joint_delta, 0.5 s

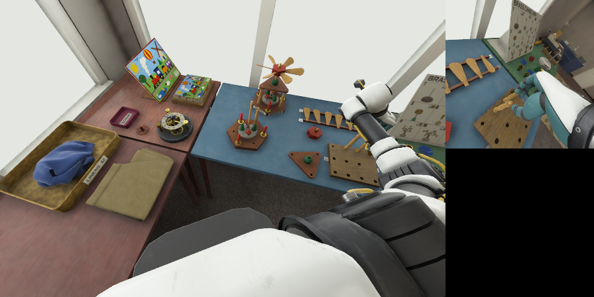R joints 3 61 70 19 -83 92, 303 -755 177, -2 -8 -100, -25 -96 8, 24, tips 14 27 124, 24 66 125, 6 67 125, -10 41 66, -22 39 60. Torso joints 442. Base. Camera 58 -30 732, 52 -18 -83, -32 -95 0

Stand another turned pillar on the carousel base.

R506493492488500500501t500500500i500501500m500500500r500500499l501500500 B500500500
